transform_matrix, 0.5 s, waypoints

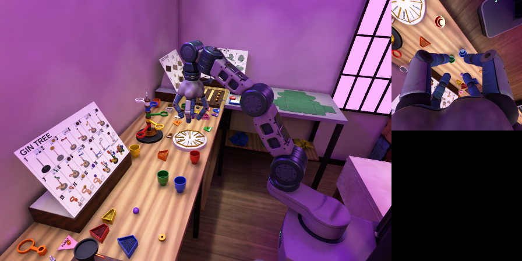R 637 -52 359, 0 0 -100, -34 94 0, 50, tips 0 -34 158, 34 0 157, 0 34 157, -35 0 158. Base. Camera 212 699 802, 40 -76 -51, -87 -49 4
matrix: -0.939 -0.344 0.004 0.637 -0.344 0.939 0.000 -0.052 -0.003 -0.001 -1.000 0.359; gripper: 0.050; thumb: 0.000 -0.034 0.158; index: 0.034 0.000 0.157; middle: 0.000 0.034 0.157; ring: -0.035 0.000 0.158
base: 0.000 0.000 0.000

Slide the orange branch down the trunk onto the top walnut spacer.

matrix: -0.938 -0.346 0.000 0.640 -0.346 0.938 -0.002 -0.049 0.001 -0.001 -1.000 0.358; thumb: 0.000 -0.034 0.157; index: 0.035 0.000 0.157; middle: 0.000 0.035 0.157; ring: -0.035 0.000 0.157
base: 0.119 0.007 0.119
